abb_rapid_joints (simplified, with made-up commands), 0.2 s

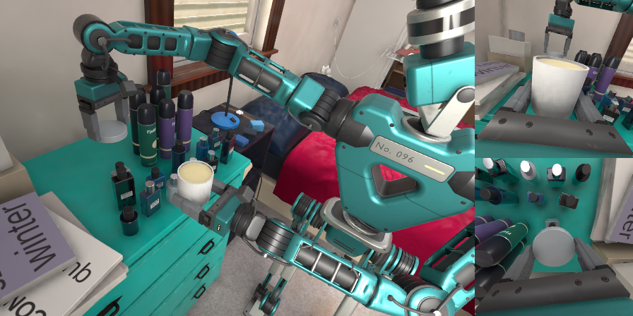R joints -36 109 37 63 -76 96 -117, 405 -604 1009, 0 1 -100, 98 20 1, 78. L joints 51 -15 -74 71 91 -12 135, 380 -359 955, 9 -100 0, -100 -9 0, 76. Torso joints 134. Camera 705 -89 1385, -70 -37 -61, -57 81 17
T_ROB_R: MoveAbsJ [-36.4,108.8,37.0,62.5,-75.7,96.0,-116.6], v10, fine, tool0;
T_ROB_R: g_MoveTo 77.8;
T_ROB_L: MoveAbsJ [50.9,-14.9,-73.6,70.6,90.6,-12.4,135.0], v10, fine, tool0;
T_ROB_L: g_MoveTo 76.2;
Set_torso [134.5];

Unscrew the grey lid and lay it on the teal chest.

T_ROB_R: MoveAbsJ [-41.1,109.8,35.6,56.0,-74.0,92.3,-113.6], v200, fine, tool0;
T_ROB_R: g_MoveTo 63.5;
T_ROB_L: MoveAbsJ [50.9,-14.9,-73.5,70.6,90.7,-12.5,134.8], v10, fine, tool0;
T_ROB_L: g_MoveTo 60.0;
